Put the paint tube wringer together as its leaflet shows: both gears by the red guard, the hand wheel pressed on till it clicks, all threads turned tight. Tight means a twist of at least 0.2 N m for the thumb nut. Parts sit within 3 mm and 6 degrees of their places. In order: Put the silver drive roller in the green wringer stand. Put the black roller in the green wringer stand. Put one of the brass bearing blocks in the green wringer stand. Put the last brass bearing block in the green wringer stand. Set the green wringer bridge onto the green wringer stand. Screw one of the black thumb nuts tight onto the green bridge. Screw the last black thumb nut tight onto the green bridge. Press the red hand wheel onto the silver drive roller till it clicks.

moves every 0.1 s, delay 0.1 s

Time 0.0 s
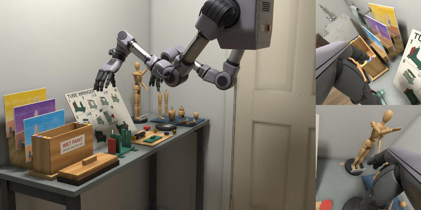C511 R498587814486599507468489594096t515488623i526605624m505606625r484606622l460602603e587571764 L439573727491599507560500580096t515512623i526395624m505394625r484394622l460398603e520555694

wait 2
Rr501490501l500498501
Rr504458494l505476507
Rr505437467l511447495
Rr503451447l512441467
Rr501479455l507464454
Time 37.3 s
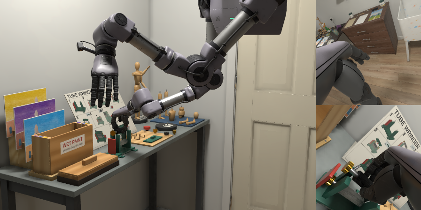C511 R457623712492596528414479547018t515530624i522564625m505563625r488542556l472540551e559559700 L453557556488599498485500599096t515512623i526395624m505394625r484394622l460398603e533539591

R500521500
R500521500
R501516500
R501508500
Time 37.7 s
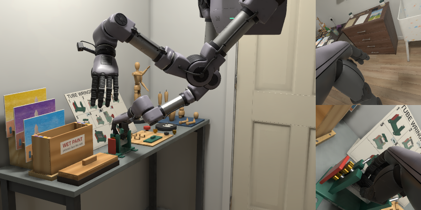C511 R457631712492596528414479547018t515530624i522564625m505564625r488542556l472540551e557559700 L453557556488599498485500599096t515512623i526395624m505394625r484394622l460398603e533539591

hold
hold
R500501500t501510498i500495499m500494498
Rt500499500i500499500m500499500
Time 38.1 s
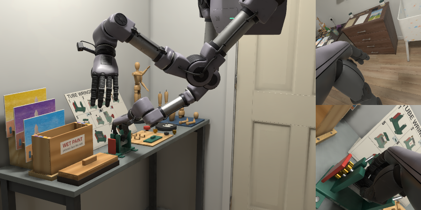C511 R457632712492596528414479547018t515530624i522564625m505564625r488542556l472540551e556559700 L453557556488599498485500599096t515512623i526395624m505394625r484394622l460398603e533539591

Ri500501500m500501500
hold
Rt500500499i500501500m500501500
Rt500499500i500501500m500501500
Rt500495500i500505500m500505500r500500501
Rt500492500i501508499m500509499r500499505l500499504
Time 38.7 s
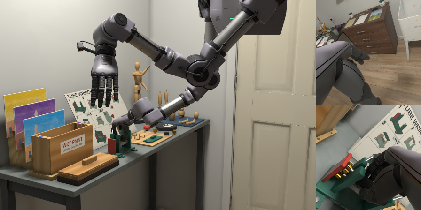C511 R457632712492596528414479547023t514528624i522566626m505566626r488542556l472540551e556559700 L453557556488599498485500599096t515512623i526395624m505394625r484394622l460398603e533539591

Ri501506500m500507500r500499505
Rm500503500r500499505l500499505
Rt501499500r500499505l500499504
Rr500499505l500499504
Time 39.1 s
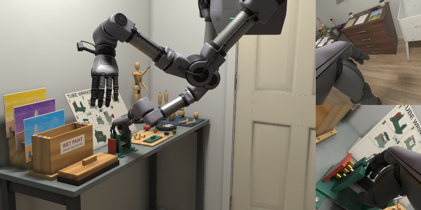C511 R457632712492596528414479547038t514521624i523573625m505574625r489541561l473539555e556559700 L453557556488599498485500599096t515512623i526395624m505394625r484394622l460398603e533539591

R500491500
R500476500
R507465505499502500500
R518461513498506501500
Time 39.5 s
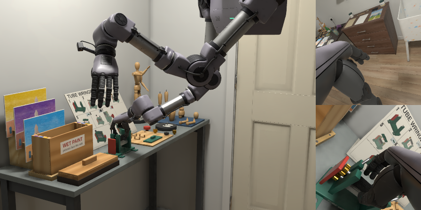C511 R457628712492596528414479547038t515520624i523573625m505574625r489540566l473538559e558559700 L453557556488599498485500599096t515512623i526395624m505394625r484394622l460398603e533539591

R531467524497510503500
R540478533495514504500
R545492539494516505500
R545504541493518505500
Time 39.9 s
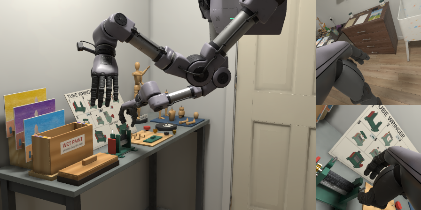C511 R468615721492597524422479559038t515520624i523573625m505574625r489540566l473538559e571558708 L453557556488599498485500599096t515512623i526395624m505394625r484394622l460398603e533539591

R544511542493518505500
R544513542493518505500
R545513542494518506500
R545514542494518505500
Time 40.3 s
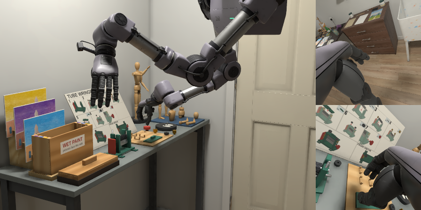C511 R487618738489598516441481579038t515520624i523573625m505574625r489540566l473538559e584551724 L453557556488599498485500599096t515512623i526395624m505394625r484394622l460398603e533539591

R544514542493518505500
R544513542493518505500
R543513542493518505500
R541513544493518505500
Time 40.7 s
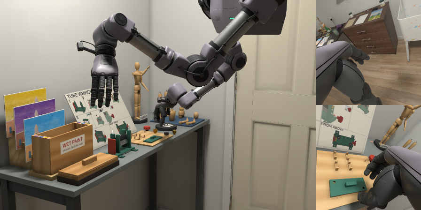C511 R506623755485598509465486593038t515520624i523573625m505574625r489540566l473538559e593541737 L453557556488599498485500599096t515512623i526395624m505394625r484394622l460398603e533539591

R537513549493518506500
R531512553494517505500
R525512555494516505500
R520511557494516504500
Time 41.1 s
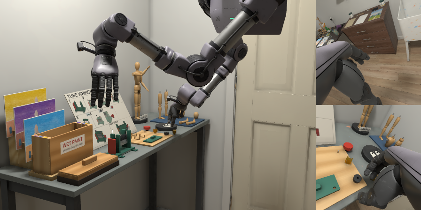C511 R521629774479598504490494599038t515520624i523573625m505574625r489540566l473538559e595530749 L454557556488599498485500599096t515512623i526395624m505394625r484394622l460398603e533539591

R515508545495512503500
R507504524498506502500
hold
hold
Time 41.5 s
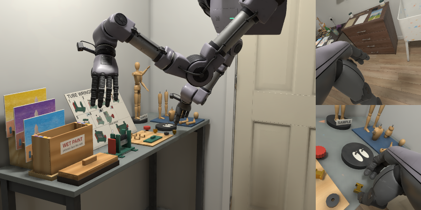C511 R527632793474597501507501600038t515520624i523573625m505574625r489540566l473538559e591526756 L453557556488599498485500599096t515512623i526395624m505394625r484394622l460398603e533539591

hold
hold
R501500500
R499508502500498500500t500503500i500496500m500496500
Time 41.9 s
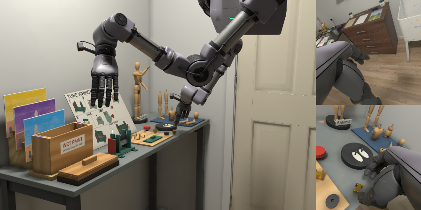C511 R527632792474597502507500600038t515520624i523573625m505574625r489540566l473538559e591526756 L453557556488599498485500599096t515512623i526395624m505394625r484394622l460398603e533539591

R496521506500492500500i500498500m500498500
R493529505500490500500t501516497i499492498m500492498r500500498l500500499
R494527502500494500500t500501500i500499500m500498500r500500501l500500501
R495520500t500504499i500496499m500496499r500501500l500500499
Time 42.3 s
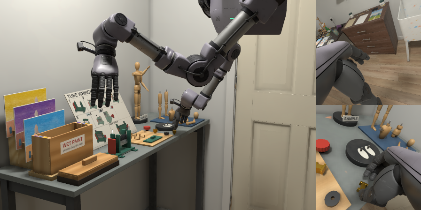C511 R525641794474597499497500600023t516530623i522567624m505568624r489540565l473538559e588532752 L454557556488599498485500599096t515512623i526395624m505394625r484394622l460398603e533539591

R498509500t499494502i500502501m500502501r500500501l500500501
hold
hold
Rt500499500i500501500
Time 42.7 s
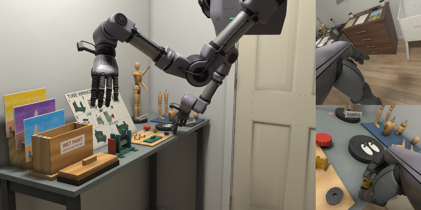C511 R524645794474597499497500600030t515524625i522569625m505569625r489540566l473538560e584536749 L453557556488599498485500599096t515512623i526395624m505394625r484394622l460398603e533539591

Rt500505500i500496500m500496500
Rt500507500i499495500m500495500
Ri500495500m500495500
Rt500505500i499494500m500495500
Rt500501500i499494500m500495500
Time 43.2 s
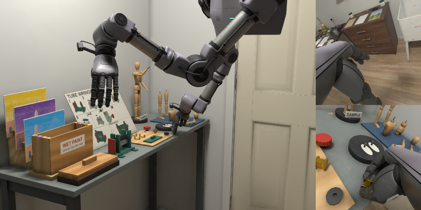C511 R524645794474597499497500600019t515530625i522564626m505564626r489540566l473538560e584536749 L453557556488599498485500599096t515512623i526395624m505394625r484394622l460398603e533539591

Rt501504499i500498499m500498499l500500499
Rt501511497i500497498m500497498r500500498l500500498
Rt502517495i500495498m500496498r500500497l500500497
R496492496m500494497r500500497
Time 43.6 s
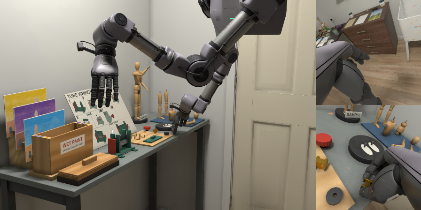C511 R524645794474597499497500600017t515531625i522563625m505563625r489540565l473538558e585536749 L453557556488599498485500599096t515512623i526395624m505394625r484394622l460398603e533539591

R489479489501501501500i499492498m500493497r500500497l500500498
R479470478502504501500r500500497l500500498
R470469466503507502500r500500497l500500498
R462472456503509503500r500500497l500500498
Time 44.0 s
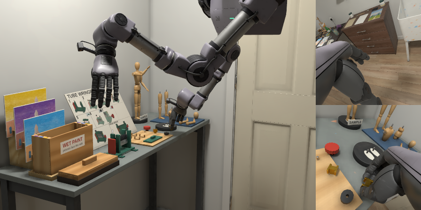C511 R518636788473596502501498600016t515532624i522563626m505563625r489540561l473538556e587533751 L454557556488599498485500599096t515512623i526395624m505394625r484394622l460398603e533539591

R458477452502511503500
R458482452502512502500r500501497l500501498
R457483451502513502500
R456484450501513501500
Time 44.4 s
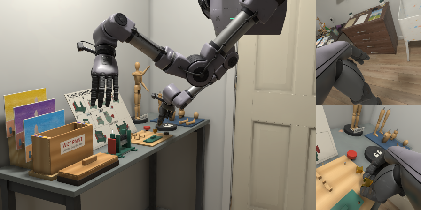C511 R501626769470595510517495598016t515532624i522563626m505563625r488541558l473538553e584540744 L454557556488599498485500599096t515512623i526395624m505394625r484394622l460398603e533539591

R457485451500512500500r500501499l500501498
R457485452499511500500
R457485450498511500500
R457486450497510499500
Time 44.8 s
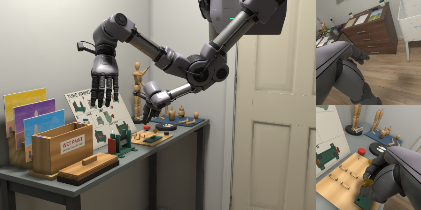C511 R484620749472595514533496594016t515532624i522563626m505563625r488542556l472539551e570554725 L454557556488599498485500599096t515512623i526395624m505394625r484394622l460398603e533539591

R457486450496510498500
R462491456496509498500
R470500465497507498500
R482505477498504499500
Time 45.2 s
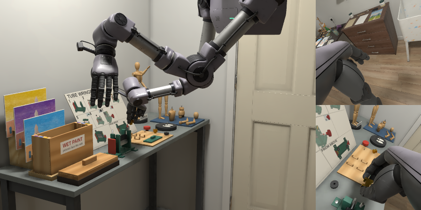C511 R467615729476596513546499589016t515532624i522563626m505563625r488542556l472539551e550558706 L453557556488599498485500599096t515512623i526395624m505394625r484394622l460398603e533539591

R492504489
R498501498499500500500
R500500501
hold
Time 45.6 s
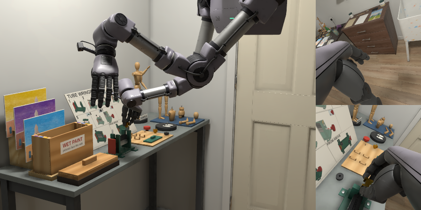C511 R464617725477597512548501588016t515532624i522563626m505563625r488542556l472539551e543558700 L454557556488599498485500599096t515512623i526395624m505394625r484394622l460398603e533539591

hold
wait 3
R500500501
hold
hold
